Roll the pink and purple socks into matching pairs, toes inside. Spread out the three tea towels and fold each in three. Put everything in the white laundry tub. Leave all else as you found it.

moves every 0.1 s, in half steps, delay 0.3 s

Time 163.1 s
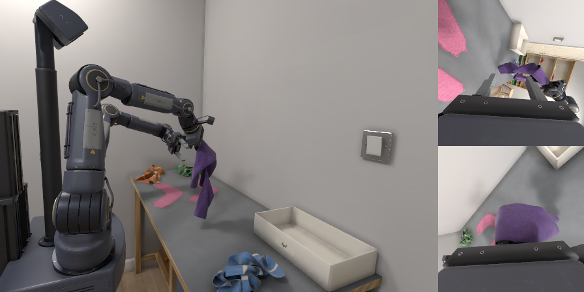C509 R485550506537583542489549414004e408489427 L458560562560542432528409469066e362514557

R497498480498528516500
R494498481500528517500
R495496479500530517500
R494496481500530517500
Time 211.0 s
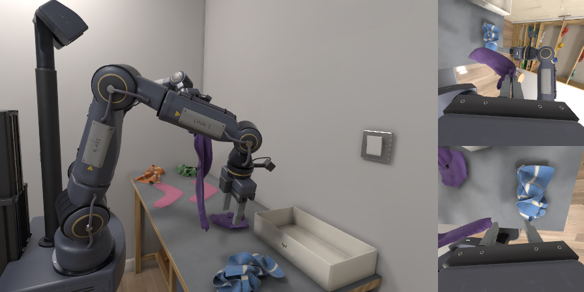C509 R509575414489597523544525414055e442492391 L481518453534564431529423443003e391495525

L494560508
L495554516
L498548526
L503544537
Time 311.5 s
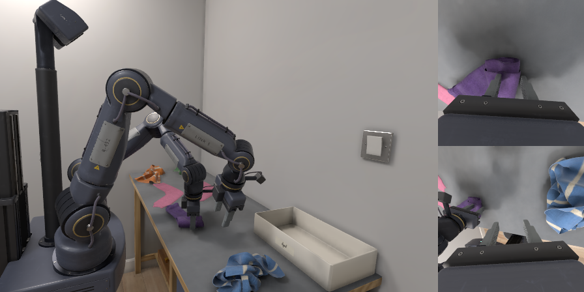C509 R503585433482591537540542419053e447493396 L476617487497596528511528405028e431521520

L496504505498500499495
L498502503498500499490
L498500503500498500490
R497498500 L496500502500498500490
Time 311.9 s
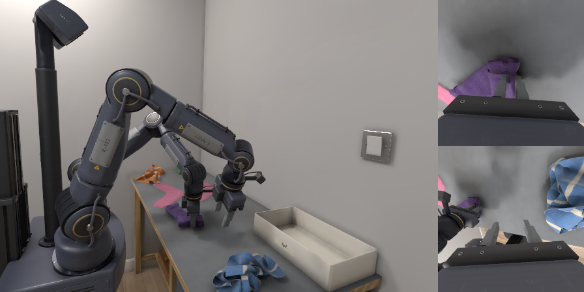C509 R503585433482591538540542419053e447493396 L476618488497596528510528405025e431521521

L496502502500500500500
L497502500500500500490
L498502499500500500492
L497502500500500500492
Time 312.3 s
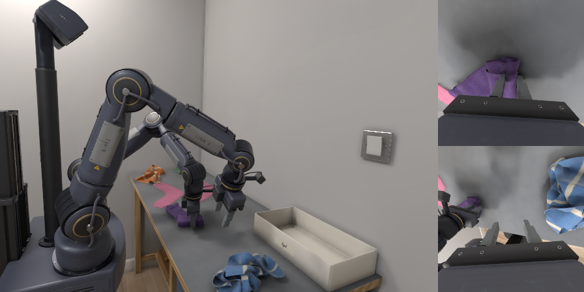C509 R503585433482591537540542419053e447493396 L476617489497596527511528405016e431521521

L497502500500500500492
L498502499499500502495
L497502498497500500495
L497502498498500499495
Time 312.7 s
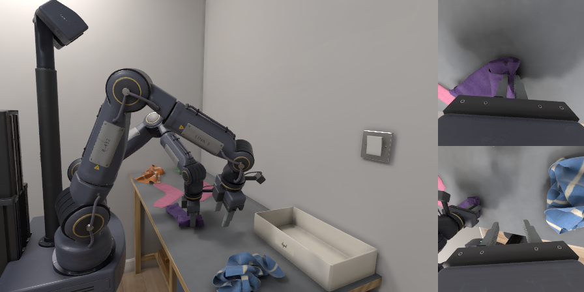C509 R503585433482591537540542419053e447493396 L476617489497596528511528405009e431521521

hold
hold
hold
hold
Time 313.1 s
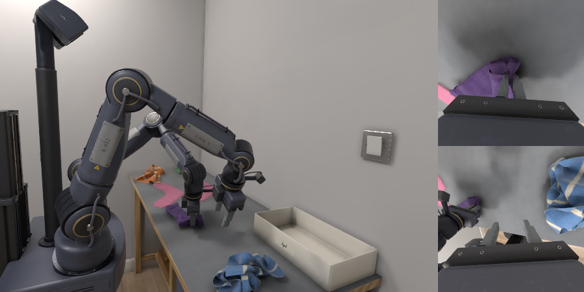C509 R503585433482591537540542419053e447493396 L476617489497596528511528405008e431521521

hold
L497498500496498499500
L496492502488498499500
L495484504481496499500
L494478505475494497500
L491476509472492494500e461496558
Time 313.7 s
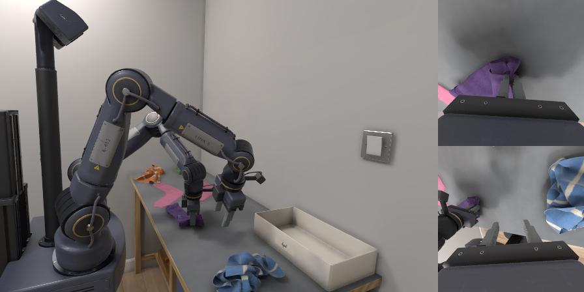C509 R503585433482591537540542419053e447493396 L476617489497597524512524404008e429520523

L490476510469492495500
L489478512469490495500
L489480512470488493500
L489484512470488491500
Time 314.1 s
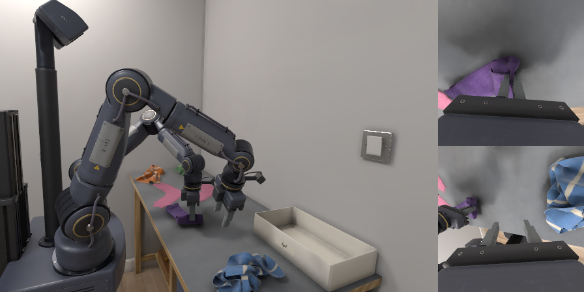C509 R503585433482591538540542419053e447493396 L474612491499600504517504402008e421519534

L488484513470488491500
L487484515469488492500
L487488515470488493500
L487492518471486492500
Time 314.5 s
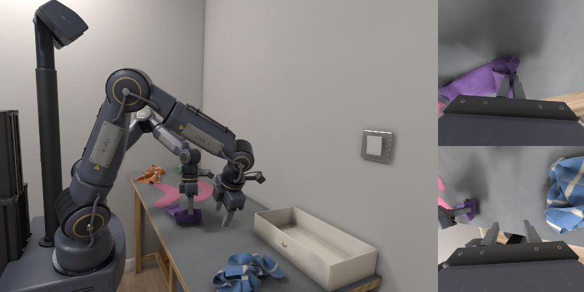C509 R503585433482591538540542419053e447493396 L472608494506598482525481405008e410518545

L487494518473486490500
L485498517473484490500e446528547
L484502518472484487500e443532548
L484504518472486487500e444534543
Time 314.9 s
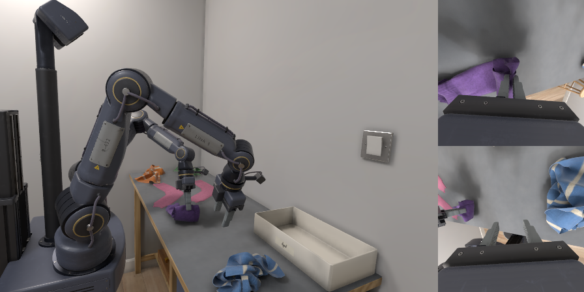C509 R503585433482591537540542419053e447493396 L470606497515591462532460414008e398521555

L483506520472484487500e442540542
L484508518474484488500e444548541
L487510515475486487500
L489516512475488487500
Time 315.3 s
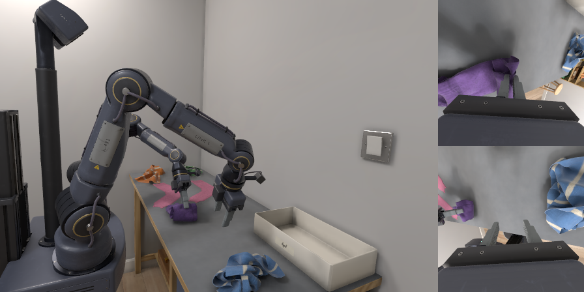C509 R503585433482591537540542419053e447493396 L467607502528580447537440429008e386528564

L490522510478490486500
L494520508483492490500
L495514504489494492500
L497506500
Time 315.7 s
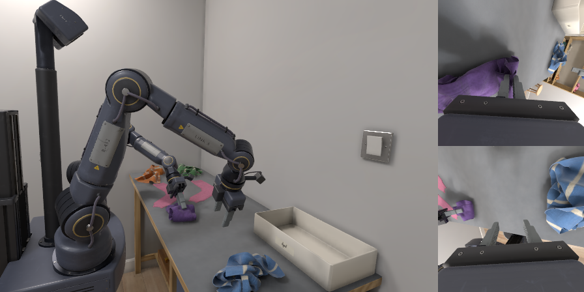C509 R502585433482591537540542419053e447493396 L464611505541566437536425444008e375541572

L497502500498498499500
hold
hold
hold
